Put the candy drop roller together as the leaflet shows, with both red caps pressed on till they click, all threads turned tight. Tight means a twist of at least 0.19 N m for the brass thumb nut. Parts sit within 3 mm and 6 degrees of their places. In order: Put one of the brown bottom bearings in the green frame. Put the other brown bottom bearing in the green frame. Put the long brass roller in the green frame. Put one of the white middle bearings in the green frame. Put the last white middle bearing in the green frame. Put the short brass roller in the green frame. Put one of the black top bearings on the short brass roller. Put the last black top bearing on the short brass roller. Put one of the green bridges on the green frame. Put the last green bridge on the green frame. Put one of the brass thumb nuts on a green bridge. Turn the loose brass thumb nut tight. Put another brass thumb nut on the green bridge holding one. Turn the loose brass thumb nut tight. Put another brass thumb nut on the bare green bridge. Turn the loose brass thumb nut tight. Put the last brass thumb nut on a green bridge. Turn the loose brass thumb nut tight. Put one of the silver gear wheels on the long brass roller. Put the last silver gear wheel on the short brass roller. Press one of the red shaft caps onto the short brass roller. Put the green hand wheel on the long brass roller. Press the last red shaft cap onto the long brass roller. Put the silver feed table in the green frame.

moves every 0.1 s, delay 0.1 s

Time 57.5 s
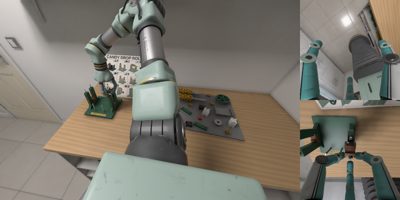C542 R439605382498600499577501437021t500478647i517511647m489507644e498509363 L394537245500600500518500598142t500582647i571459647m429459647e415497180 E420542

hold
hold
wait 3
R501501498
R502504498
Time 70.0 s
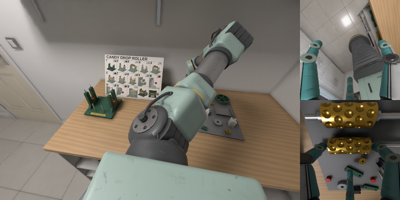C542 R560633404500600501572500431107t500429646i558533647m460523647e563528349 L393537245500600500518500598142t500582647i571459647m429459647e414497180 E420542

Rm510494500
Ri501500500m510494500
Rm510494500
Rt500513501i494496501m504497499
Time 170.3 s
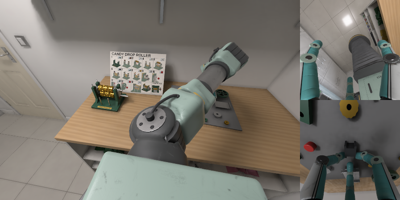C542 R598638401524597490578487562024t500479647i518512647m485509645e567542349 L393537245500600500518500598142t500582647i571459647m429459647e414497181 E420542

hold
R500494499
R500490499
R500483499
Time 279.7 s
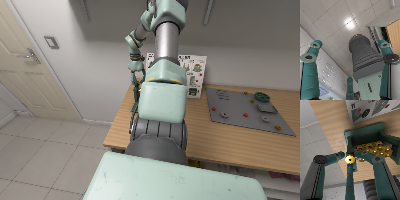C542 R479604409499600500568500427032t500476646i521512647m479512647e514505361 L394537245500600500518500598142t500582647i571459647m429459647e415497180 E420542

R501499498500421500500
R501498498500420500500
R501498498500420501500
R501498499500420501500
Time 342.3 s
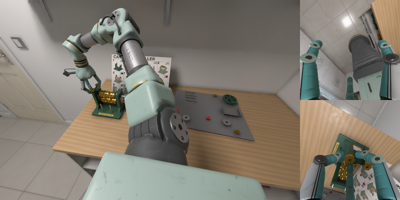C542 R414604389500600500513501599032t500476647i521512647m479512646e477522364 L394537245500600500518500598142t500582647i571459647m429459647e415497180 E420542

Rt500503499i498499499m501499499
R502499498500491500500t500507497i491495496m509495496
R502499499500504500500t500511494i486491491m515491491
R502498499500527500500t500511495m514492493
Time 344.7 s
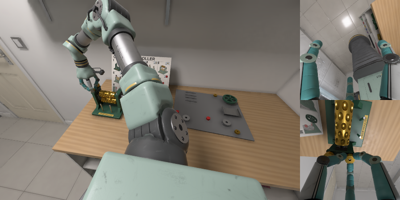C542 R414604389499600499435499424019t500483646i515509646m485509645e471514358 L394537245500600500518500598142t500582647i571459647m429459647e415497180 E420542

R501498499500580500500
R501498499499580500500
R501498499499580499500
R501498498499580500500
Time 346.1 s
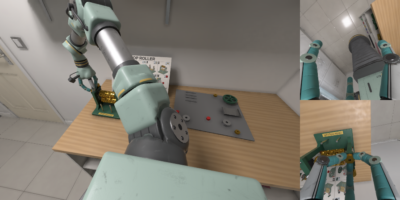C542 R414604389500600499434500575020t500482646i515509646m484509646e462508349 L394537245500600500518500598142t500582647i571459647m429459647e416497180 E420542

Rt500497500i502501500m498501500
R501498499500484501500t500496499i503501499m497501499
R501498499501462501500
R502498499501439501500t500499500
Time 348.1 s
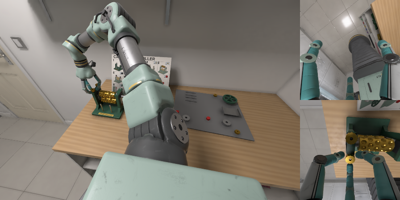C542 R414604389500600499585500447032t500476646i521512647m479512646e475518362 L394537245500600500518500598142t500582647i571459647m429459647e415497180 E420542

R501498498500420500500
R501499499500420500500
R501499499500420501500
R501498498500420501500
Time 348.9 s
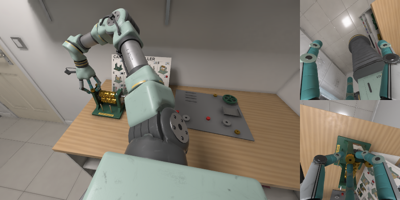C542 R414604389500600499534501594032t500476646i521512647m479512646e477522365 L394537245500600500518500598142t500582647i571459647m429459647e415497180 E420542

R501498499501458500500t500502499i497498499m503499499
Rt500510496i487492494m513493494
Rt500500501i496497500m504498500
R501498498500500500500t500502500i497498499m503498499
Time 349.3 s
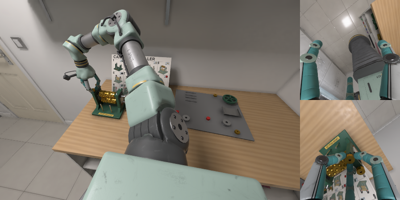C542 R414604389500600500477500597022t500480645i516509646m484509645e478522365 L394537245500600500518500598142t500582647i571459647m429459647e415497180 E420542

Rt500511495i486492492m515492492
Rt500521488i475486482m526486482
Rt500523487i472484479m529484479
hold
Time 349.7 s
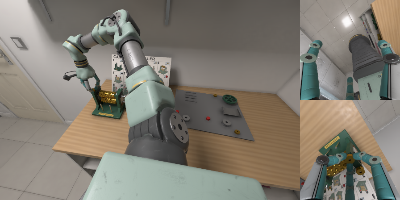C542 R414604389500600500477500597019t500482645i515508645m485509645e478523365 L394537245500600500518500598142t500582647i571459647m429459647e415497180 E420542

Rt500521488i473486481
R502497498
R503496498
hold
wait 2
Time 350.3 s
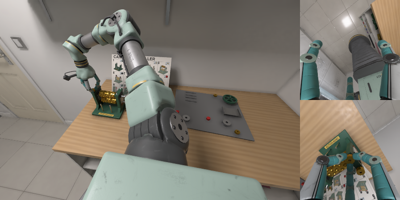C542 R414604389500600500477500597018t500483645i515508645m485509645e478522365 L394537245500600500518500598142t500582647i571459647m429459647e416497180 E420542

hold
R502496498500501500500
R502496498500505500500
R502496498500523500500
R502496498500543500500e496502499
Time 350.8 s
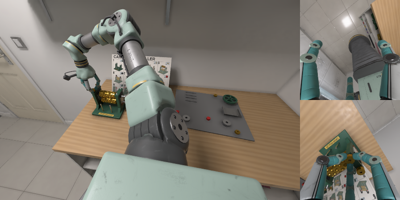C542 R415604389500600500479500598018t500483645i515508645m485509645e478522365 L394537245500600500518500598142t500582647i571459647m429459647e416497180 E420542

R502496498500560500500i472488481m527482479
R502496498500568500500
R502496498500570500500
R502496497500571500500
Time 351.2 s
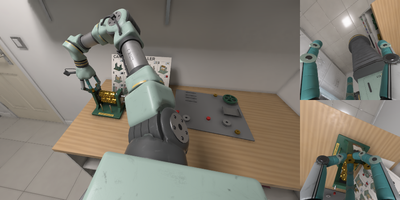C542 R415604389500600500540500592018t500483645i515507645m486509645e478522364 L394537245500600500518500598142t500582647i571459647m429459647e416497180 E420542

R502496497500571500500
R502496497500571500500i471489481
R502496497500570499500e492499497
R502496497500569499500
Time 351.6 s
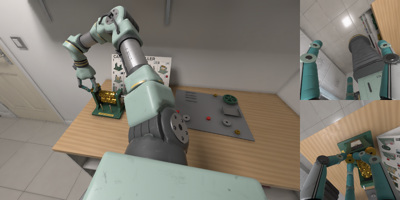C542 R415604388500600500593500537018t500483645i515507645m486509645e477520363 L394537245500600500518500598142t500582647i571459647m429459647e416497180 E420542

R502496497500563500500
R502496497500556500500
R502496497500550500500
R501496497500548500500
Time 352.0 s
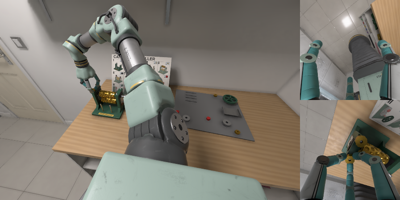C542 R415604389500600499596500470018t500483645i515507645m485509645e476519363 L394537245500600500518500598142t500582647i571459647m429459647e416497180 E420542

R501496497500547500500i471490481m526482479
R501496497500547500500
R501496497500547500500
R501496497500547500500
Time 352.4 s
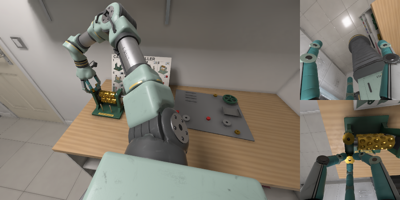C542 R415604389500600499568499427018t500483645i514508645m485508645e475518362 L394537245500600500518500598142t500582647i571459647m429459647e415497180 E420542

R501496497500547500500
R501496497500546500500
R501496497500546500500
R501496498500546500500
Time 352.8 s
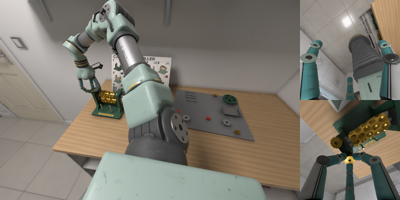C542 R415604388500600499523499403018t500483645i514508645m484508645e474517361 L394537245500600500518500598142t500582647i571459647m429459647e415497180 E420542

R501496498500547500500e493500497
R501496498500547500500
R501496498500546500500
R501496498500546500500
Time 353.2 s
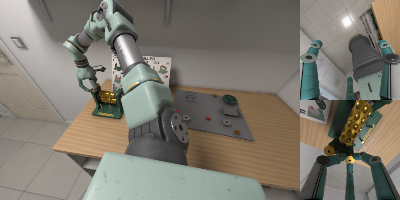C542 R415604389500600499472499404018t500483645i514508645m485509645e473515360 L394537245500600500518500598142t500582647i571459647m429459647e415497180 E420542

R501496498500546500500
R501496498500546500500i470492481
R501496498500547500500t500520489i469494481m525479479
R501496498500545500500i468495481m524477478
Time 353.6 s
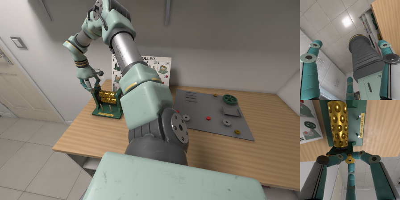C542 R415604388500600499429499429018t500483645i516505645m487512645e471514358 L394537245500600500518500598142t500582647i571459647m429459647e415497180 E420542

R501496498500537500500i468496481m523475478
R501497498500528500500
R502497498500520500500t500521488i473489481m520474479
R502498498500497500500
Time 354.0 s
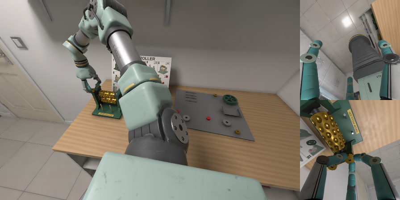C542 R415604388499600499408499462018t500482645i512511645m489513645e469512356 L394537245500600500518500598142t500582647i571459647m429459647e416497180 E420542

Ri473488482m519473479
hold
Ri475487483m520473479
hold
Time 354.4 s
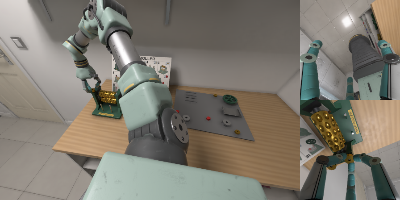C542 R414604388500600499410499457018t500482645i511511644m488511645e469512356 L394537245500600500518500598142t500582647i571459647m429459647e416497180 E420542

Rt500517491i481490488m519481484
Rt500506498i493497497m506493497
Rt500499500i500501500m499500500
Rt500498500i501501500m498501500
Rt500497500i502502500m497501500
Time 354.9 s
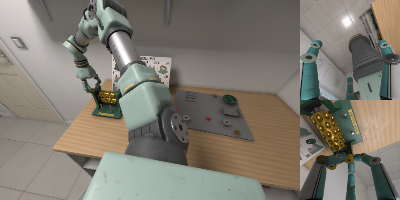C542 R414604389500600499410499457020t500481646i512511645m487512646e469512356 L394537245500600500518500598142t500582647i571459647m429459647e416497180 E420542

Rt500496500i503502500m497500500
Rt500498500m498500500
Rm498500499
Rm499500499
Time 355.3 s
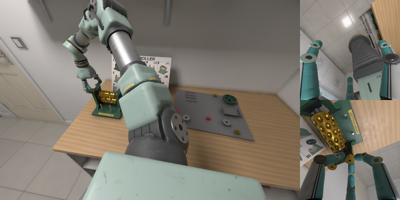C542 R415604389500600499410499457028t500477646i515514645m484514646e469512356 L394537245500600500518500598142t500582647i571459647m429459647e415497180 E420542

hold
R501497498t500499500i503500500m497500500
R501492498t500498501i505499501m496500501
R501487498i505499501m496499501
R501481499t500498501i504499501m497499501
R501477498t500498500i503500501m497500501
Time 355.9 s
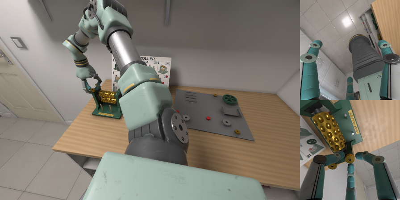C542 R415603389500600499410499457032t500475646i520513646m480514646e469511356 L394537245500600500518500598142t500582647i571459647m429459647e415497180 E420542

R501476498
R501476498i502501500
R501483499
Rm499500500
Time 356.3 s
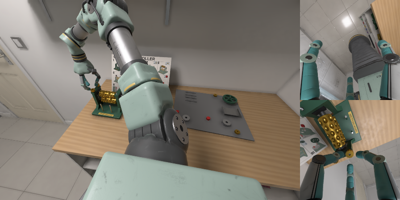C542 R414596389499600499410499457037t500474646i522513647m478513646e470508355 L394537245500600500518500598142t500582647i571459647m429459647e415497180 E420542

hold
hold
R502498498
hold
hold
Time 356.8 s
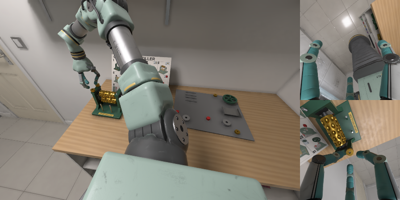C542 R414594389500600499410499457038t500473646i523514646m477513646e471507354 L394537245500600500518500598142t500582647i571459647m429459647e415497180 E420542

B498500500
B490500500
B479499500
R504497498 B467498500
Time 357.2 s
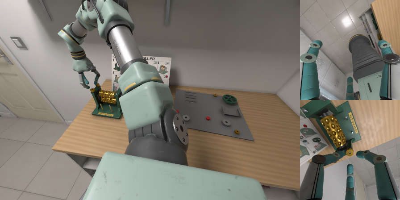C542 R415594388500600499410500457038t500473646i523514646m477513646e474507354 L394537245501600500517500598142t500582647i571459647m429459647e419497180 E420542

B457498500
B447498499
B439498499
B433497499
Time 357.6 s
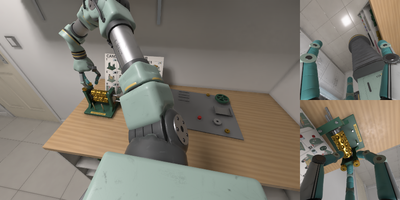C542 R416594388500600499410499457038t500473646i523514646m477513646e473507354 L395537245500600500518500598142t500582647i571459647m429459647e417496180 E420542

B429497500
B427497500
B427497500
B428497499
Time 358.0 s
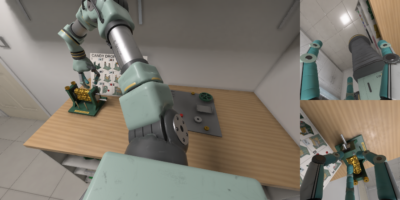C542 R415594389500600499410499457038t500473646i523514646m477513646e471507354 L394537245500600500518500598142t500582647i571459647m429459647e416497180 E420542

B431497499
B436497499
B443497500
R499499499 B451498500
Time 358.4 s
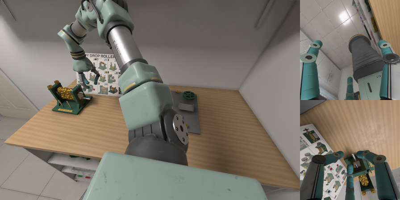C542 R414594389499600499410499457038t500473646i523514646m477513646e469507354 L394537245500600500518500598142t500582647i571459647m429459647e414497181 E420542

B461499500
B472499499
B484499500
hold
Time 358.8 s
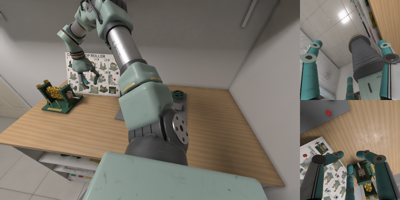C542 R413594389499600499410499457038t500473646i523514646m477513646e468508354 L393537245500600500518500598142t500582647i571459647m429459647e413497181 E420542

hold
hold
hold
hold
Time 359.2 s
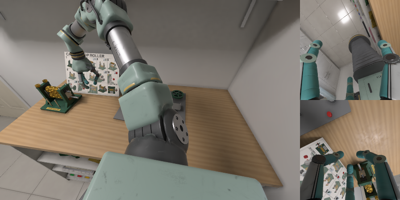C542 R414594389500600499410500457038t500473646i523514646m477513646e470508354 L393537246501600500517500598142t500582647i571459647m429459647e416497181 E420542

hold
hold
hold
hold
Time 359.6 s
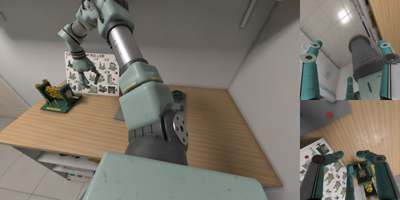C542 R414594389499600499410499457038t500473646i523514646m477513646e470507354 L394537245500600500518500598142t500582647i571459647m429459647e415497180 E420542

hold
hold
hold
hold
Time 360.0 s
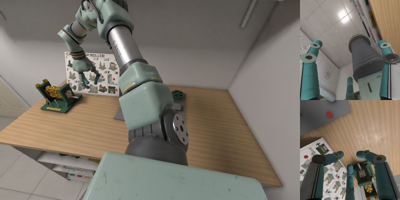C542 R414594389500600499410499457038t500473646i523514646m477513646e471507354 L394537245501600500518500598142t500582647i571459647m429459647e416497180 E420542

R508500501
R516503504500499500500
R531507510500498500500
R544510515500497500500
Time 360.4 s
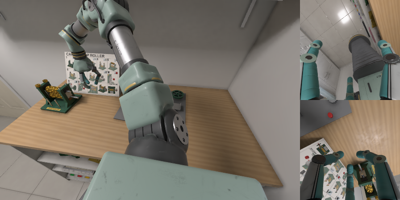C542 R416594389500600499410499457038t500473646i523514646m477513646e472507355 L394537245500600500518500598142t500582647i571459647m429459647e415497181 E420542

R557513519500496500500
R563514521500495500500
R566515522501495500500
R566515522501495500500
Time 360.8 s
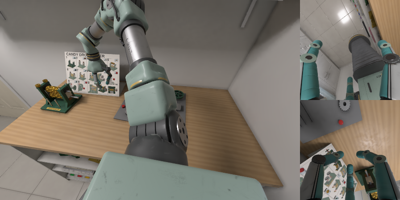C542 R432599395499600499411499454038t500473646i523514646m477513646e485507359 L394537245500600500518500598142t500582647i571459647m429459647e415497180 E420542

R565516522501495500500
R566516522500495499500
R566516523500496499500
R566516523500496499500
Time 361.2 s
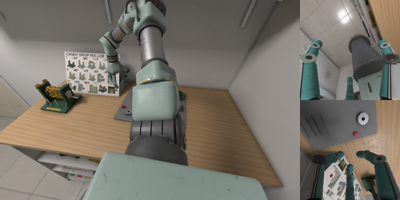C542 R452604403499600499414499448038t500473646i523514646m477513646e500509363 L394537245500600500518500598142t500582647i571459647m429459647e415497180 E420542

R566516523501496499500
R566516522501495500500
R566516523501495499500
R566516522500495499500
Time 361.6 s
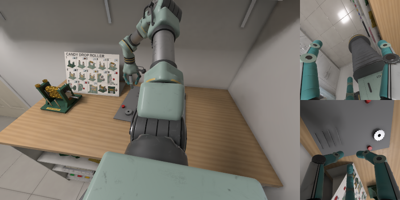C542 R473610411499600500417499444038t500473646i523514646m477513646e512513365 L394537245500600500518500598142t500582647i571459647m429459647e415497180 E420542

R566516523500495499500
R566516523500495500500
R566516523501495500500
R566516523501496500500
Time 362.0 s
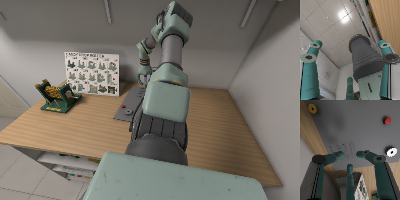C542 R494616419499600499420499440038t500473646i523514646m477513646e522518366 L394537245500600500518500598142t500582647i571459647m429459647e415497180 E420542

R566516522501496499500
R565515522501496499500
R561514521500495499500
R555513519
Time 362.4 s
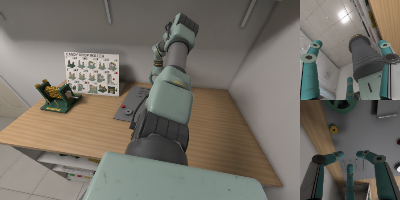C542 R514621427499600500423499436038t500473646i523514646m477513646e528526367 L394537245500600500518500598142t500582647i571459647m429459647e415497180 E420542

R542510514500497500500
R529506509501498500500
R516502504
R508499501501499499500
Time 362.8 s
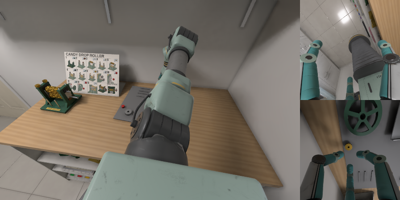C542 R529625432499600499425499433038t500473646i523514646m477513646e531535369 L393537245500600500518500598142t500582647i571459647m429459647e415497180 E420542

hold
hold
hold
hold
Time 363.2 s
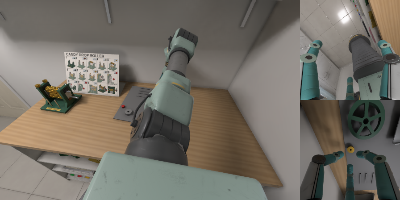C542 R531626433500600500426500433038t500473646i523514646m477513646e531535369 L393537245500600500518500598142t500582647i571459647m429459647e415497180 E420542

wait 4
R500499498
hold
hold
R500499499
hold
hold
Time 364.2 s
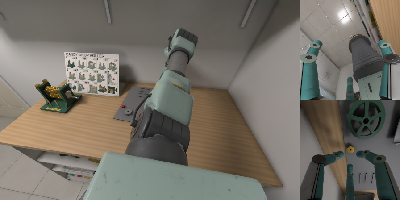C542 R531626433500600500426500433038t500473646i523514646m477513646e531535369 L393537245500600500518500598142t500582647i571459647m429459647e415497180 E420542

hold
R501509497
R502519495
R502527495
R502528496
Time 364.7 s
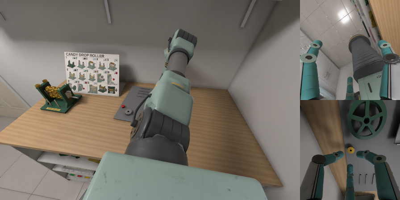C542 R531628433500600500426500433038t500473646i523514646m477513646e531537370 L393537245500600500518500598142t500582647i571459647m429459647e415497180 E420542

R502526497
R501523498
R501515498
hold
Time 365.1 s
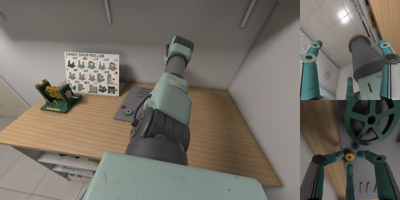C542 R532638432500600500426500433038t500473646i523514646m477513646e530542371 L393537245500600500518500598142t500582647i571459647m429459647e415497180 E420542

hold
Rt500503500i497498500m503498500
Rt500511500i490494500m510494500
Rt500511500
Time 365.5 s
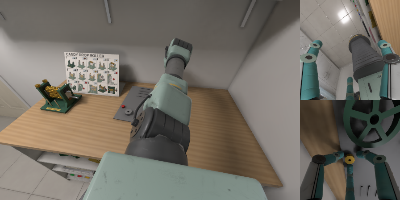C542 R532640432500600500426500433035t500475646i522513646m478513646e529544371 L393537245500600500518500598142t500582647i571459647m429459647e415497180 E420542

hold
Rt500502499i496498498m504498498
Rt500505497i492495495m508495495
hold
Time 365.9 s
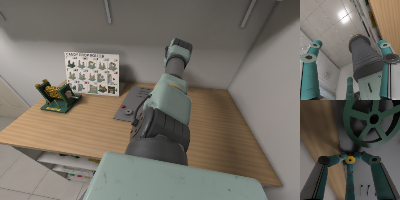C542 R532639432500600500426500433022t500482647i516510647m483510647e529544371 L393537245500600500518500598142t500582647i571459647m429459647e415497180 E420542

Rt500504498i495496497m506497497
Rt500503498i496498498m504498498
hold
hold
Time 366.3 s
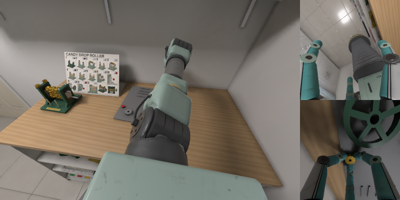C542 R532640432500600500426500433021t500482646i516509646m484509646e529544371 L393537245500600500518500598142t500582647i571459647m429459647e415497180 E420542

Rt500503499i496497498
hold
R501496499
R501492499
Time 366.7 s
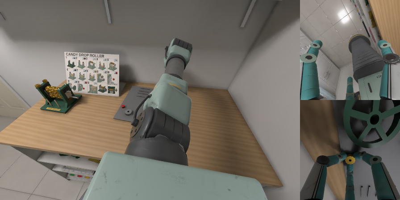C542 R532640432500600500426500433021t500482646i516509646m483509646e529544371 L393537245500600500518500598142t500582647i571459647m429459647e415497180 E420542

R501486499
R501481498
R501473498
R501465498
